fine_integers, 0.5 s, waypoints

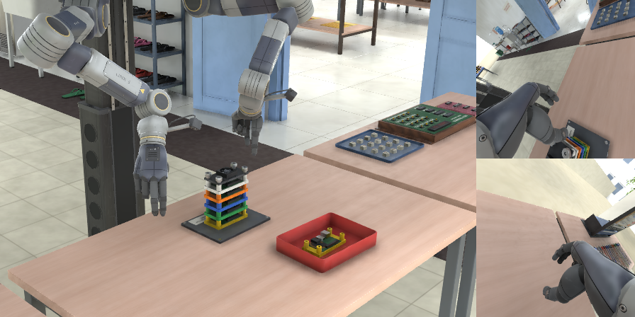R 438 -279 968, 0 0 -100, 73 -68 0, 57, tips 15 11 124, 24 83 125, 7 83 125, -10 40 66, -22 39 59. L 376 110 995, 0 0 -100, 77 -64 0, 57, tips 15 -11 124, 24 -83 125, 6 -83 125, -10 -40 65, -21 -39 59. Base. Camera 1613 -1261 1686, -64 68 -37, 72 69 1
43759,-27913,96758,-28795,-12481,10,5742,1508,1056,12425,2368,8279,12513,652,8318,12494,-995,4030,6620,-2159,3856,5893,37615,10985,99546,28445,13321,62,5739,1484,-1061,12448,2370,-8324,12525,610,-8275,12507,-990,-3993,6472,-2145,-3889,5935,0,0,0

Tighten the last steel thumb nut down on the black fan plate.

43693,-27876,96802,-28798,-12479,2,5753,1452,1026,12423,2376,8313,12514,649,8323,12489,-1000,4030,6627,-2137,3858,5902,38427,17337,97460,19325,24745,49,5704,1513,-1099,12448,2349,-8352,12511,606,-8350,12567,-991,-3999,6614,-2072,-3929,5967,9,0,0
